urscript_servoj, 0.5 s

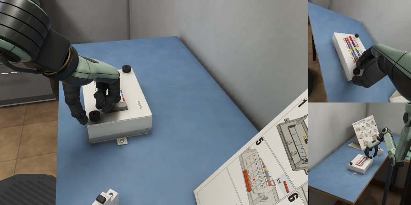R joints 100 10 105 40 -111 -75, 132 -422 90, 0 1 -100, 99 -14 0, 37, tips 20 27 149, 30 83 150, 8 83 150, -13 48 80. Torso joints 741. Base. Camera -196 -732 451, 71 35 -61, 46 -89 3
servoj([1.7407, 0.1682, 1.8367, 0.6977, -1.9332, -1.3151])
rq_move(173)
set_thumb([0.020, 0.027, 0.149])
set_index([0.030, 0.083, 0.150])
set_middle([0.008, 0.083, 0.150])
set_ring([-0.013, 0.048, 0.080])
set_torso([0.741])
set_base([0.000, 0.000, 0.0000])

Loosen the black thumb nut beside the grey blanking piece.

servoj([1.7271, 0.0211, 2.0334, 0.5570, -1.6838, -0.8957])
rq_move(180)
set_thumb([0.019, 0.029, 0.148])
set_index([0.031, 0.083, 0.150])
set_base([0.000, 0.000, 0.0005])
